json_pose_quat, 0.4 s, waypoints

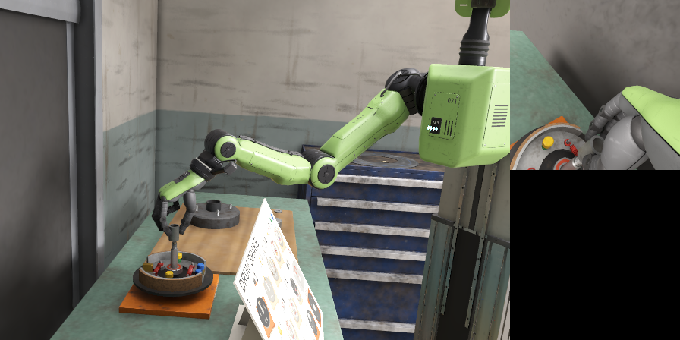R 722 -226 988, 2 0 -100, 98 -18 2, 15, tips 15 33 123, 24 63 125, 5 63 125, -10 44 56. Base. Camera 1133 757 1380, -52 -83 -22, -85 52 6
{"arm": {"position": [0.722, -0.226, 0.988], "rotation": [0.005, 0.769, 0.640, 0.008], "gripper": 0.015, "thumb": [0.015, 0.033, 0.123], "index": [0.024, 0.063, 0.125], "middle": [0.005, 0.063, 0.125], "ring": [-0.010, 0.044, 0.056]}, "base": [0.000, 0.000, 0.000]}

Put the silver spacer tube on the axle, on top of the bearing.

{"arm": {"position": [0.720, -0.226, 0.960], "rotation": [0.009, 0.769, 0.639, 0.016], "gripper": 0.000, "thumb": [0.017, 0.059, 0.113], "index": [0.021, 0.049, 0.119], "middle": [0.005, 0.050, 0.119]}}
